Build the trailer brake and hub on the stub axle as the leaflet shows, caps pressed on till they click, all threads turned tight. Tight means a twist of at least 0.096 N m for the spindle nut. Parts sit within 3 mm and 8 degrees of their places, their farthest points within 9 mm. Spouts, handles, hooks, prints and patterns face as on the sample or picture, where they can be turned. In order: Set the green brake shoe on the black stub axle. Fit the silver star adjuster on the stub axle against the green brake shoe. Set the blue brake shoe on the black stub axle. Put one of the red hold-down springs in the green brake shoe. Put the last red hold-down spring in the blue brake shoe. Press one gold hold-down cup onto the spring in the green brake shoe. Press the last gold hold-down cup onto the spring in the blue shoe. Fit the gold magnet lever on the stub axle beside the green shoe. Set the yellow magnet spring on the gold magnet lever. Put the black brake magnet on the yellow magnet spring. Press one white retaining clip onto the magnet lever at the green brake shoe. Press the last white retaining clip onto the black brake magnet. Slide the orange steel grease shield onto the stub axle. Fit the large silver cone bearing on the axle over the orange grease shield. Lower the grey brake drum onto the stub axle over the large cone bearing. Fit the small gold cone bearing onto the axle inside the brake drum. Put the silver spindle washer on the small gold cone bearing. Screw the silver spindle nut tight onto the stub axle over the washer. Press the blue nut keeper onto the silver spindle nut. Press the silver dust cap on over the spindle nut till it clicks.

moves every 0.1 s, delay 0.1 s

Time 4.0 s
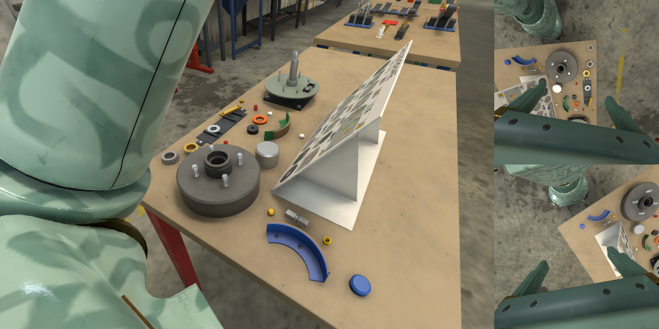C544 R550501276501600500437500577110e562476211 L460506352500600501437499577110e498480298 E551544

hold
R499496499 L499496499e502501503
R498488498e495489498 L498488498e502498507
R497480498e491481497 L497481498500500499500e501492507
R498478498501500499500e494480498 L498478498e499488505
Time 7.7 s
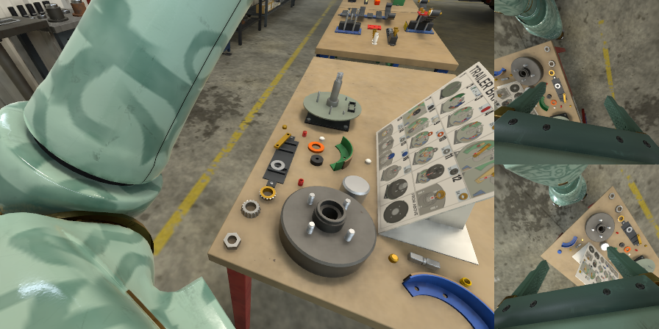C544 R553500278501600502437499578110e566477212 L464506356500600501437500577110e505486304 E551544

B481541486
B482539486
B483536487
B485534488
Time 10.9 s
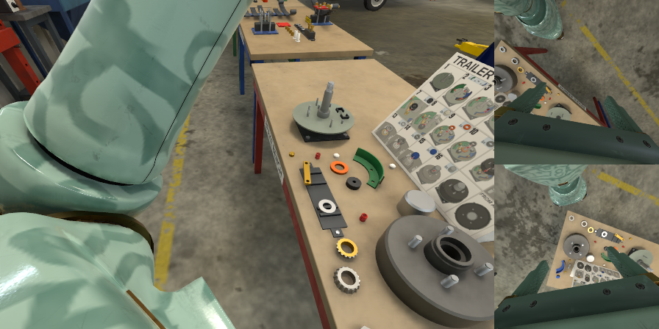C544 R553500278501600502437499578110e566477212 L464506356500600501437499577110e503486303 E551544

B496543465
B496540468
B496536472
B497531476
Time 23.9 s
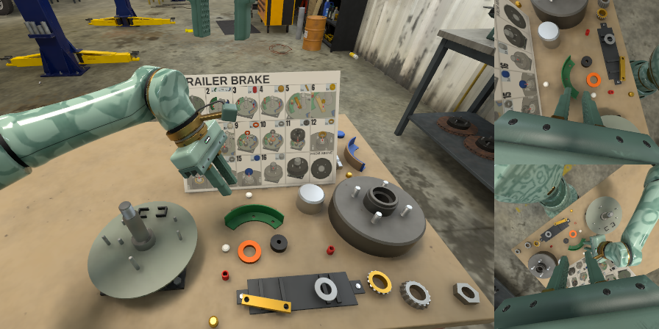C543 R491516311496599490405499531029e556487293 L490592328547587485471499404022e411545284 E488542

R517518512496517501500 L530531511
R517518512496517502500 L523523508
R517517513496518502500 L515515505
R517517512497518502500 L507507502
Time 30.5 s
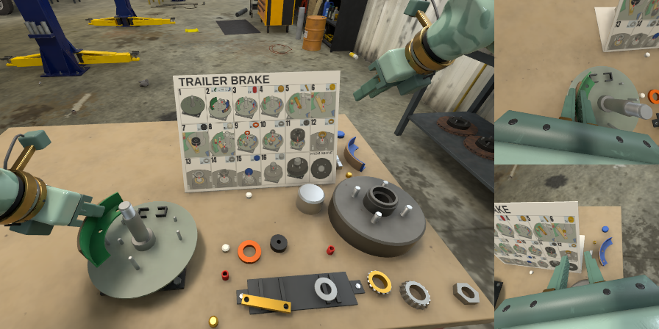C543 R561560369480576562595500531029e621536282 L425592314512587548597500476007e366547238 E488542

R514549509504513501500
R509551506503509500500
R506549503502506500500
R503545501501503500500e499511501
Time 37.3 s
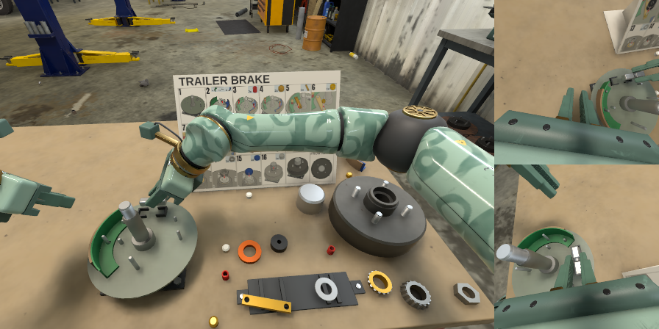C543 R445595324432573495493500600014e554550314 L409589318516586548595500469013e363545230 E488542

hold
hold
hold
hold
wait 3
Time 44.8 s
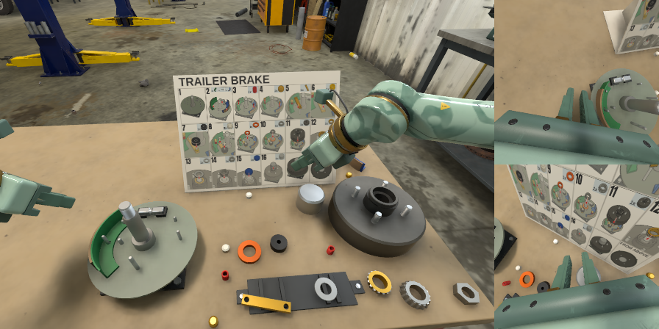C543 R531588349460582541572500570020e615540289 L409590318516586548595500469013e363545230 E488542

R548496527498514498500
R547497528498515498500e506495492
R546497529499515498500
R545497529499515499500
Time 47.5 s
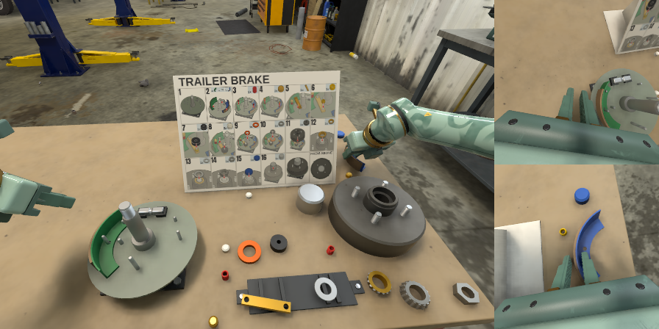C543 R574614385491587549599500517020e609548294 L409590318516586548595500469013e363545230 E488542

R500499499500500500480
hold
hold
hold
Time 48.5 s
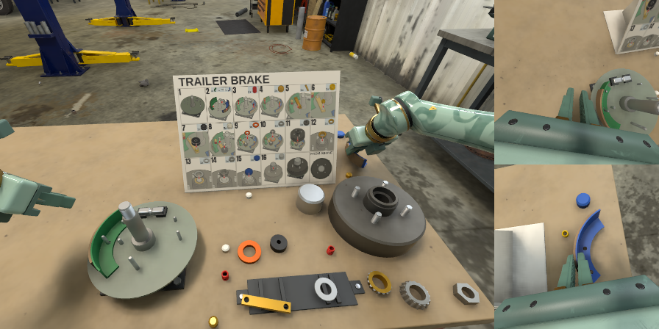C543 R574606385489587548597500523007e611545293 L409590318516586548595500469013e363545230 E488542

R499450497500485501500
R498447495500483501500
R497447492500483500500
R495447488500483500500
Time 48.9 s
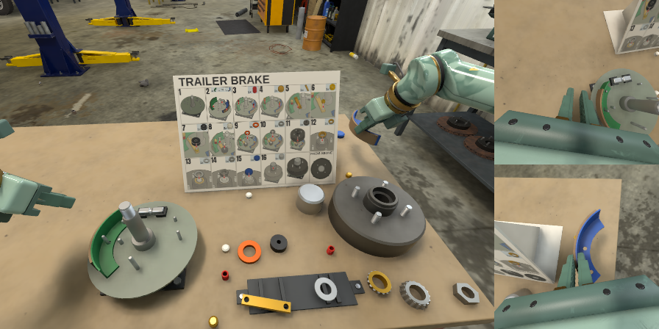C543 R573584383477587544589500546007e613538291 L409590318516586548595500469013e363545230 E488542

R493450481500482501500
R490454474500482501500
R487465464500482500500
R484478456499482500500e516493479
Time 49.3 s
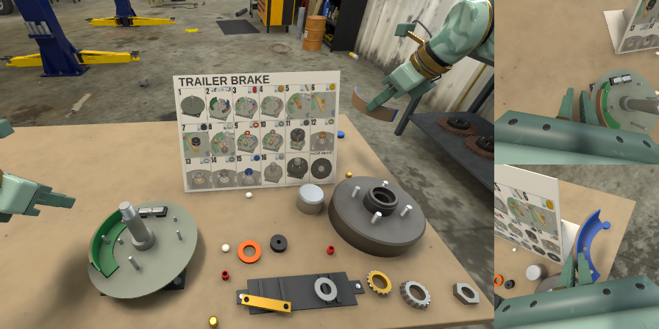C543 R569565371466587537573499568007e617532286 L409590318516586548595500469013e363545230 E488542

R481490451499482501500
R479499448499482501500
R478503448499482501500
R476503449499482500500
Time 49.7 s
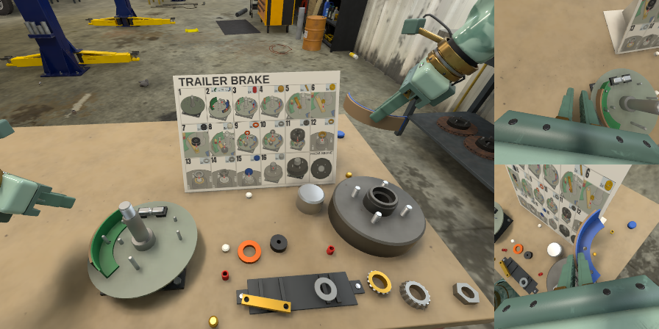C543 R562563352458587528555500584007e623532278 L409590318516586548595500469013e363545230 E488542

R472504450499481500500
R468504453499481501500
R463504459499482501500
R458505466500482500500
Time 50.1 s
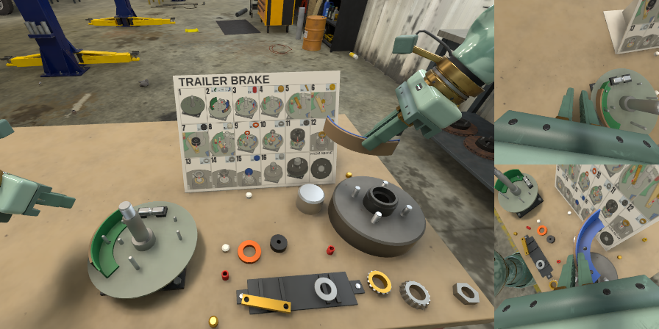C543 R547565329452587513526500597007e625534274 L409590318516586548595500469013e363545230 E488542

R453507478500482500500e484492525
R450509490499482501500e477491533
R452518497500483501500e473496535
R458529500500484501500
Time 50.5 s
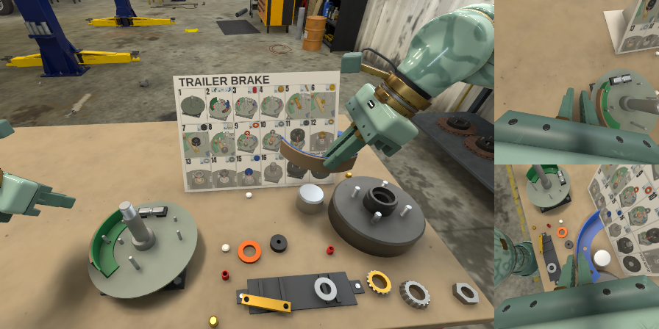C543 R526570323450587499499500600007e616531287 L409590318515586548595500469013e363545230 E488542

R470537500500484501500
R482540500500485500500
R492533499500489500500
R497522499500493501500
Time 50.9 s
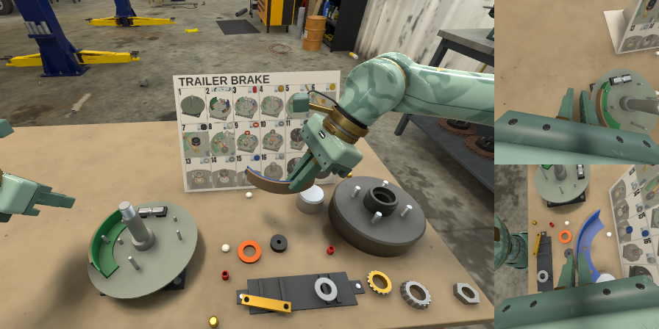C543 R517586323452587488477501597007e608536296 L409590318516586548595500469013e363545230 E488542

R499510499
R500503499
hold
hold
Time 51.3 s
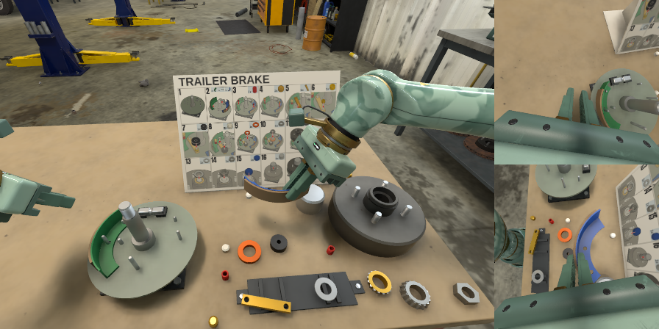C543 R517588323451586487475500597007e608538296 L409590318516586548595500469013e363545230 E488542

B500499501
B500491505
B500478512
B501468518
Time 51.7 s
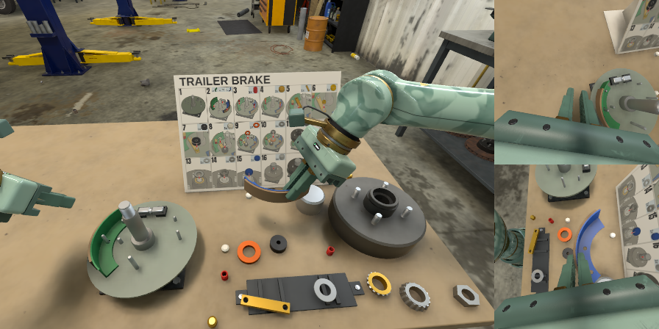C543 R517588323452587487475501597007e609538296 L409590318516586548595499469013e364545230 E488542

B501466519
B500474514
B500488506
hold
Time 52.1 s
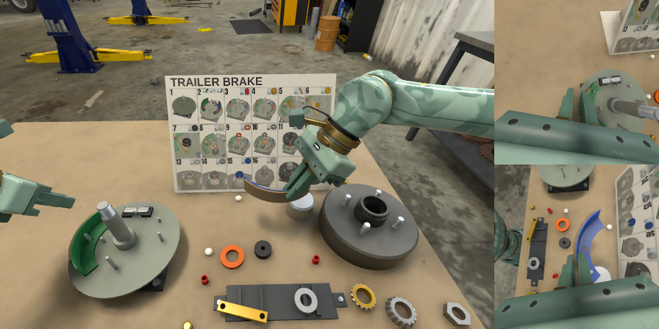C543 R516589323451586487475501597007e606538295 L408589318515586548595500469013e362545230 E488542

hold
R500499500
hold
hold
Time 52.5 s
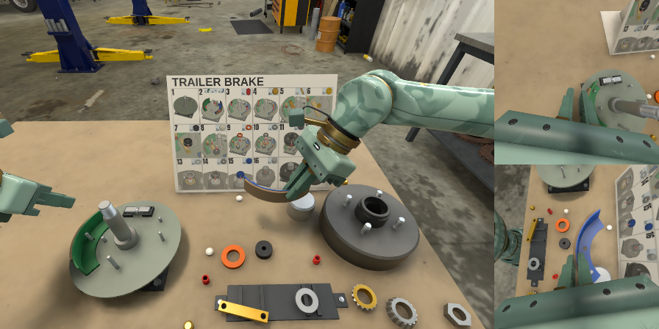C543 R517588323451586487475501597007e608538296 L409589318516586548595500469013e363545230 E488542

hold
B500501501
B500508511
B501518525
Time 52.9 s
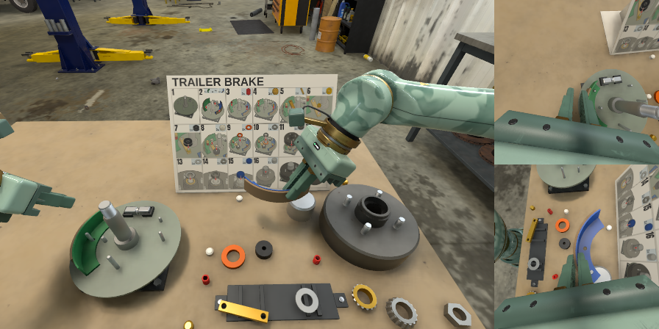C543 R516589323451586487475500597007e607538296 L408589318515587548595500469013e362545229 E488542

B501524534
B501521530
B501511515
hold
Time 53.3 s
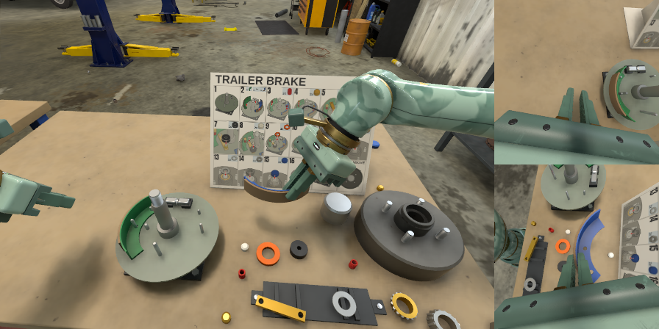C543 R517588323452587487475501597007e611538296 L409590318516586548595499469013e365545231 E488542

hold
hold
hold
hold
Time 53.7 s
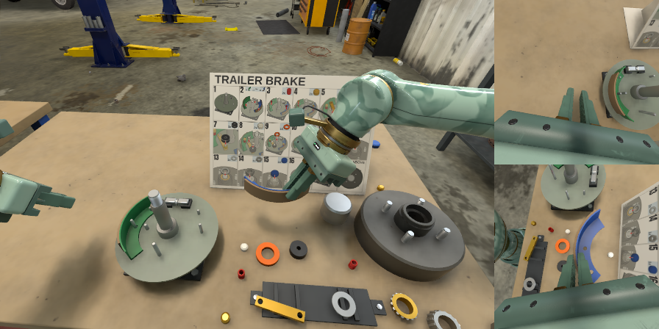C543 R517588323451586487475501597007e608538296 L409590318516586548595500469013e363545230 E488542

hold
R501493500500499500500
R499486499500498500500
R494486499500492500500
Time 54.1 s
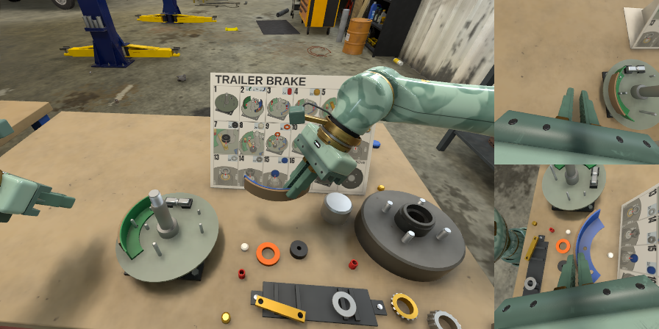C543 R517586323452586486474501596007e608537296 L409590318516586548595500469013e363545230 E488542

R490490498500486500500
R487495498500484500500
R485498498500483501500
R484499497500482501500
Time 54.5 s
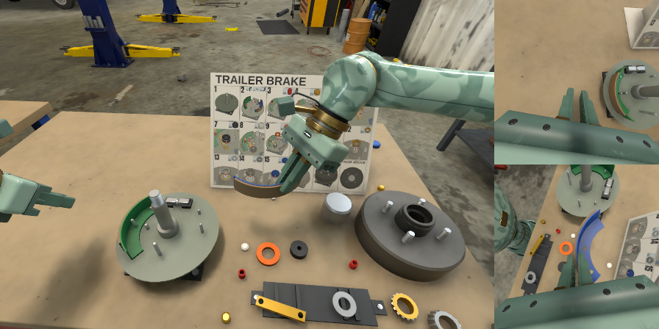C543 R511583322456586475451501587007e600535302 L409590318516586548595500469013e363545230 E488542

R483500497501482500500
R483502497501482500500
R484502497500483500500
R484502497500483500500
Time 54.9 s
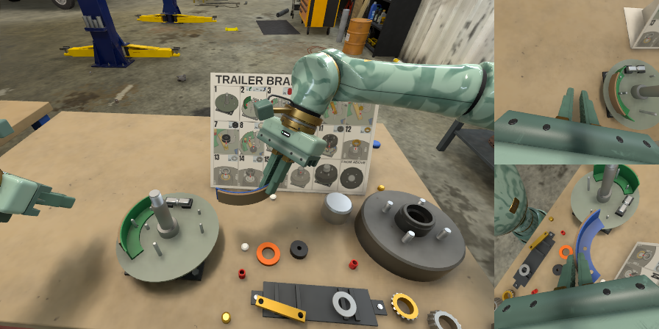C543 R505584321464587466431500573007e591534307 L409590318515586548595500469013e363545230 E488542

R483502497501482501500
R483503497501482501500
R484503498500482500500
R484503498500482500500
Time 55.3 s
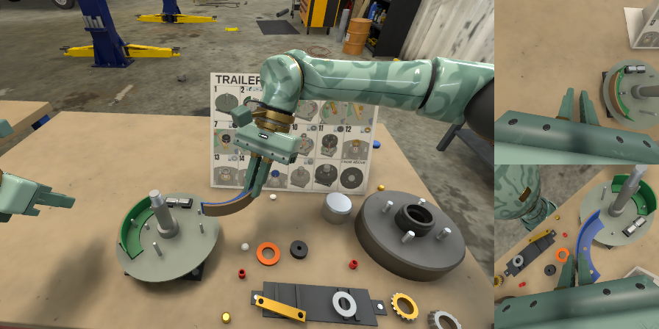C543 R496586320476587456412500548007e575533312 L409590318515586548595500469013e363545230 E488542

R484503497501482500500
R484503497501482500500
R484503497500483500500
R484503497500483500500
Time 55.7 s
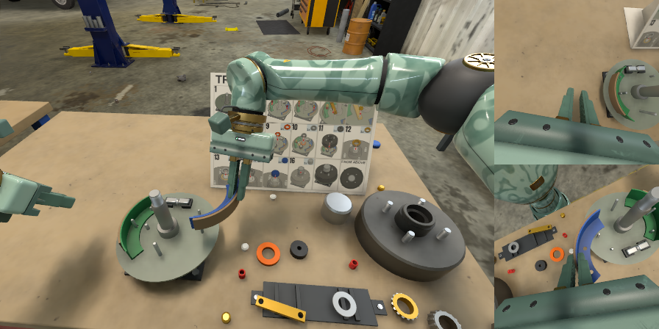C543 R490587319488587452403500525007e564533314 L409590318515586548595500469013e363545230 E488542

R484503498500482501500
R484503498500482501500
R484503497501482500500
R485503497501483500500
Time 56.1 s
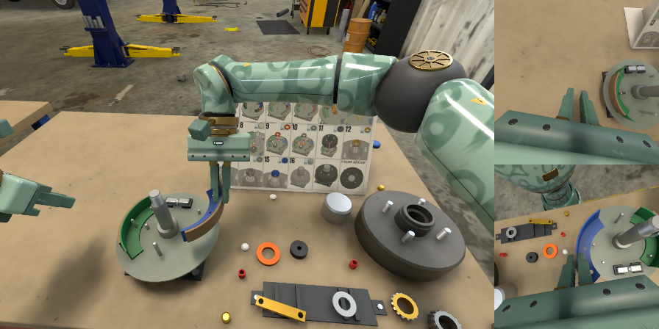C543 R482589318503587451400500494007e545531313 L409590318515586548595500469013e363545230 E488542

R486502497500485500500
R490502498500489500500
R494501499500493501500
R497500499500497501500
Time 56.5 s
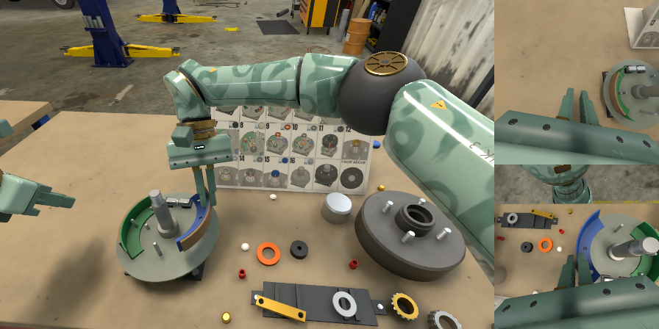C543 R477591317511587452403500477007e536531311 L409590318516586548595500469013e363545230 E488542

hold
hold
hold
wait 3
R501503500500499500500
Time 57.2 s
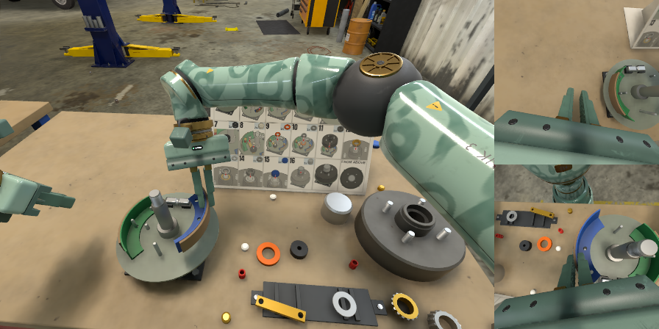C543 R477591317511587452403500476007e535531311 L409590318516586548595500469013e363545230 E488542

R501508500
R500509499
R500509499
R500510500
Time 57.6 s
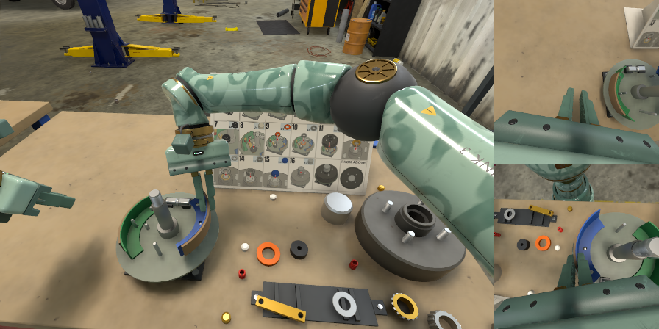C543 R477595317512587452403500475007e534534311 L409590318516586548595500469013e363545230 E488542

R500511500
R500511499
R501509500
R501508500
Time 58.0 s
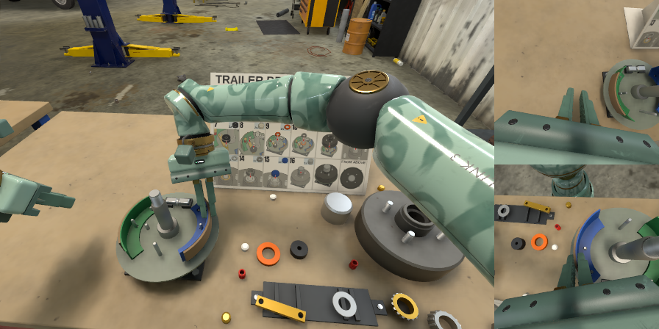C543 R477599317512587452403500475007e534536311 L409590318516586548595500469013e363545230 E488542

R500507499
R500504499
hold
hold
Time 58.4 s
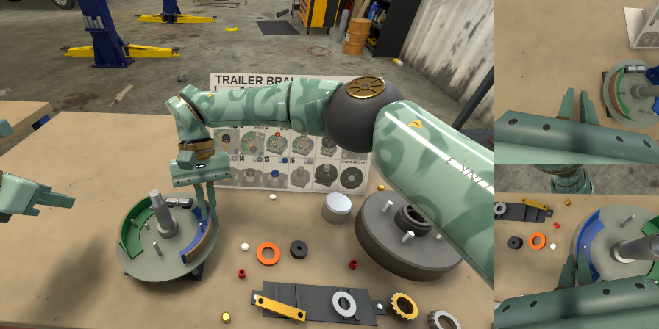C543 R477601317512587453403500475007e534538311 L409590318516586548595500469013e363545230 E488542

R501500499500500499510
R501498499500500499506 L501499499
R500492500500500500500 L504495498499502500500
R501484500 L508491495498505501500
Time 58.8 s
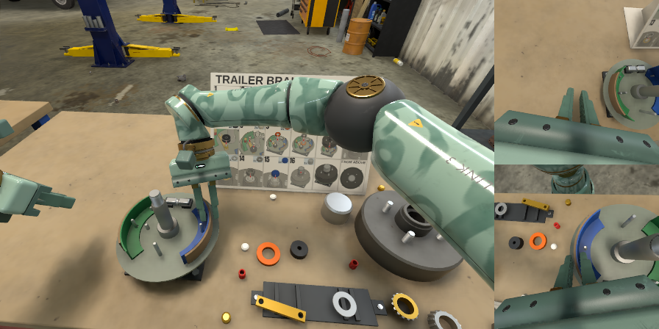C543 R477600317512587453403500475013e534537311 L410589317516587547595499468013e363545230 E488542

R505476498501504501500 L518492489497509502500
R511472497503507501500 L528495483495513502500
R525479494504510500500 L535498480495515503500
R537491491504512500500 L538502479495516503500
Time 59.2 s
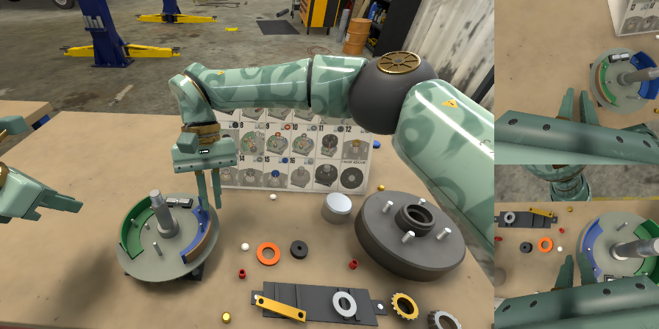C543 R483590316507589456401500485013e545530313 L421587311521590538588500452013e364543234 E488542

R544501489505513501500 L539504478494517504500
R546508489505514500516 L538505479494517504516
R546512489505514499500 L538506480495516504500
R545514488505514499500 L539506481495516504500
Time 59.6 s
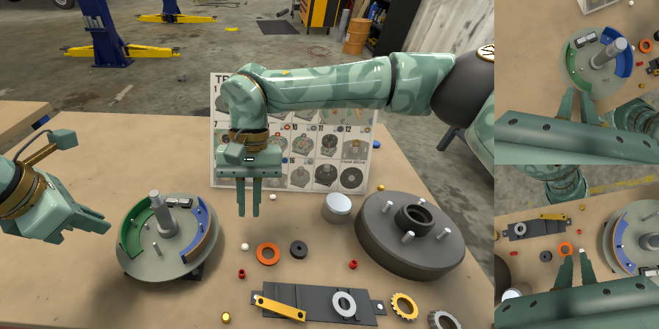C543 R500592312499592462400500503029e566530313 L435589303523594527574500433028e367543241 E488542

R545514488505514499500 L540505482495517505500
R546514489505514499500 L541506485496517505500
R546514489505514498500 L541506487496516505500
R546514489505514498500e546503473 L541506489496516506500
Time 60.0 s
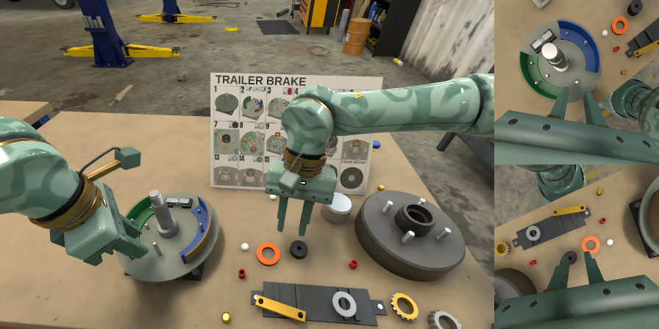C543 R522599307492596472404500528029e596534304 L456592296521597513552500415029e378542260 E488542

R546514489505514498500 L542506492497517506500
R545514488505514497500 L543507495498517506500
R542513489504513497500 L543507499498516506500
R537511491504511497500 L542508501498516505500
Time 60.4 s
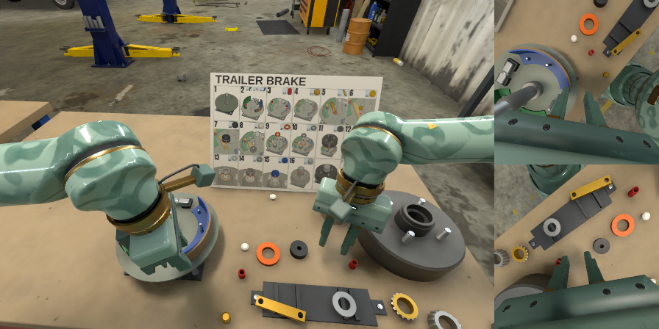C543 R542606303489598481412500548029e615537289 L475595294513599504529500404029e397540277 E488542

R528508493503508498500 L541512502499517505500
R517505495502505498500 L539516502500516506500
R508503497 L532522502500515506500
R503501499500501499500 L524525502500514505500
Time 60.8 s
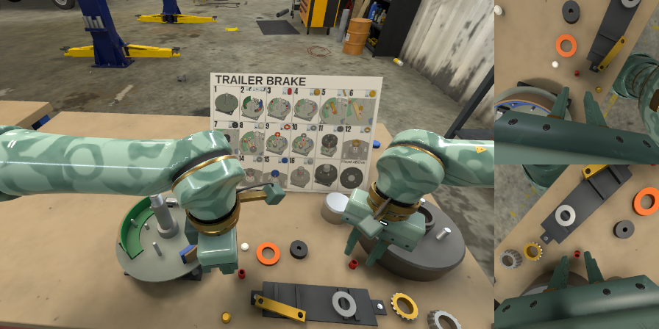C543 R550608301490599486417500555029e621539281 L490601295505600500507500400029e413539285 E488542

L513522501500510503500
L504515500500506502500
L500507500501503501500
L500502500
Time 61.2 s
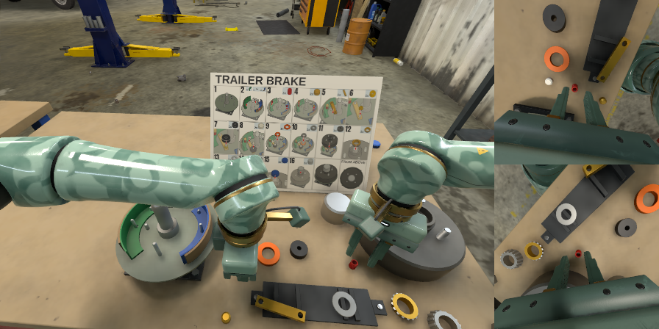C543 R551609301491599486417500556029e622539281 L495609295500600499494499400029e424542288 E488542

hold
hold
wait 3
L500505500
L500510500
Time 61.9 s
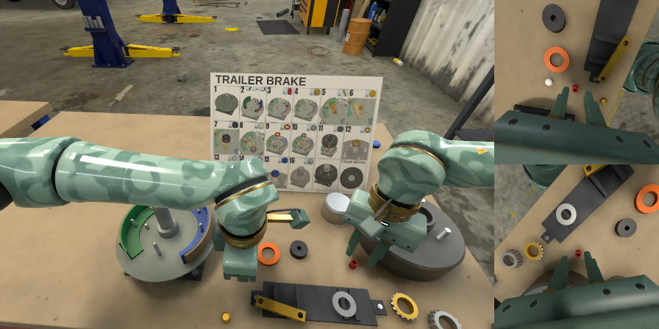C543 R551609301491599486417500556029e622539281 L495610295500600500493500400029e425542288 E488542

L500514500
L500515501
L500513500
L500511499
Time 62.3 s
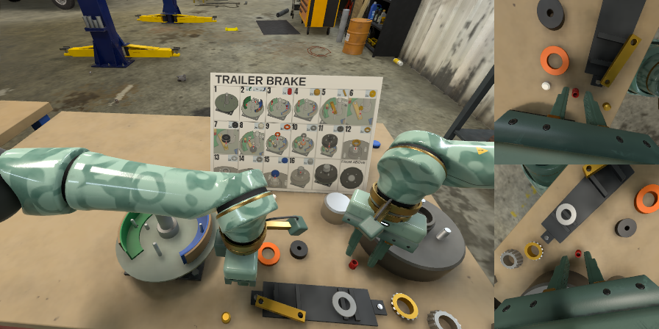C543 R551609301491599486417500556029e622539281 L495616296500600500493500400029e425547288 E488542

L500506500
hold
hold
L500499499500500499480
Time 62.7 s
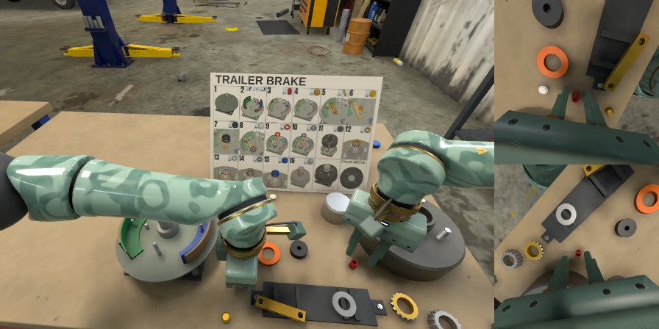C543 R551609301491599486417500556029e622539281 L495619296500600500493500400029e426548288 E488542

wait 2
L500500500
hold
L500500500500500501496
hold
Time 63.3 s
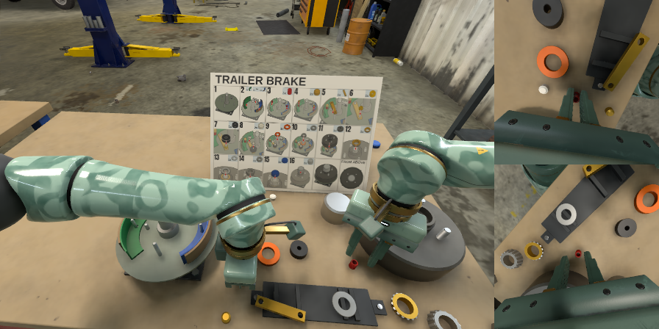C543 R551609301491599486417500556029e621539281 L495619296501600500493500400012e425548288 E488542

L500500499500500500500
hold
L499499499
L499492499
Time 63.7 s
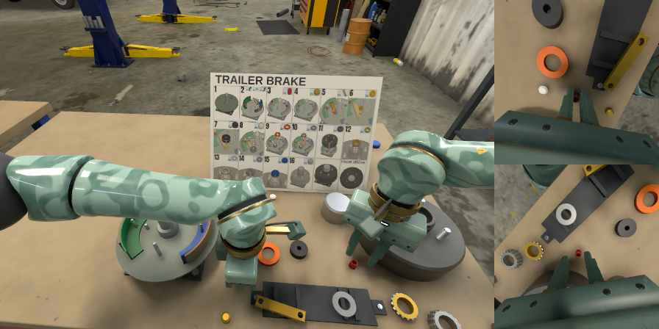C543 R551609301491599486417500556029e622539281 L495619296500600500493500400012e425548288 E488542

L498483498
L489475488
L479471477
R499499499 L470472471
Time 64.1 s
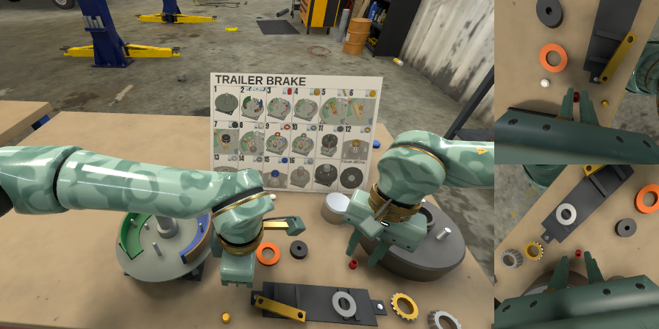C543 R551609301491599486417500556029e621539281 L493612293500600500493500400012e422543287 E488542

L465474469
L459476479
L455476494
L455478511
